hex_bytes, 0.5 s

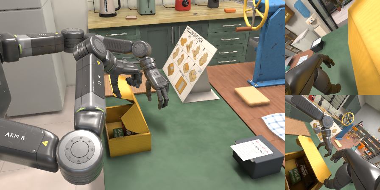R -64 429 809, 12 99 12, 71 -17 68, 60, tips 15 9 125, 24 84 125, 6 85 125, -10 40 66, -21 39 60. L 37 571 955, 0 100 0, -60 0 80, 60, tips 15 -10 124, 24 -84 125, 6 -84 125, -10 -41 66, -21 -39 59. Base. Camera 688, -1 49 87, 100 3 0

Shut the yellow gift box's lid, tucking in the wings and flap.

71A83D80780681179A6118008008008008008008008008008008008008008008007BA7607FF7EF7F27A65FD80080080080080080080080080080080080080080080074E9487B0
